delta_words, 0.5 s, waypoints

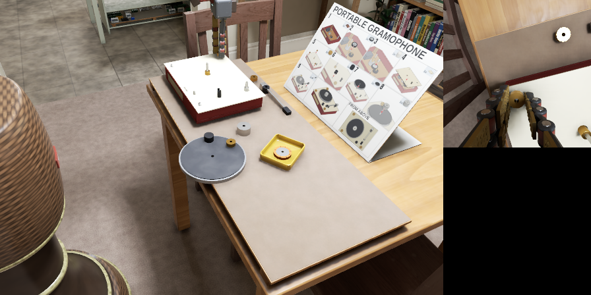R -3 547 1140, 0 100 1, 21 1 -98, 23. Base. Camera 658, 0 65 76, 100 0 0

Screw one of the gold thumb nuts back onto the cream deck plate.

R left 1 up 1 cw 68 close 5 B500500500
